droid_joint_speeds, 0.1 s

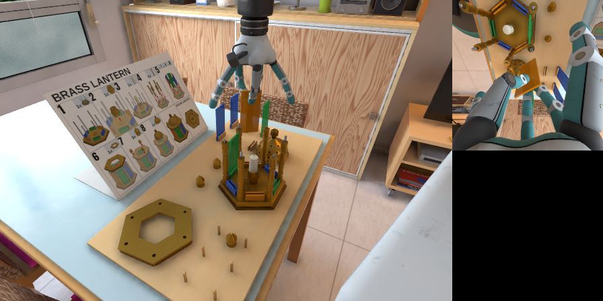R joints 11 25 107 0 48 22, 566 -100 227, 1 0 -100, 84 -55 1, 3, tips 0 -8 146, 97 -31 141, 6 8 147, -6 8 147, -93 -31 143. Torso joints 693. Camera 146 329 488, 63 -52 -58, -64 -77 -1

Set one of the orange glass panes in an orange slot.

[-0.03, 0.00, 0.12, -0.01, -0.12, 0.23, 1.00, 0.000, 0.000, 0.000, 0.000, 0.000, 0.000, 0.000, 0.000, 0.000, 0.000, 0.000, 0.000, 0.000, 0.000, 0.000, 0.001]
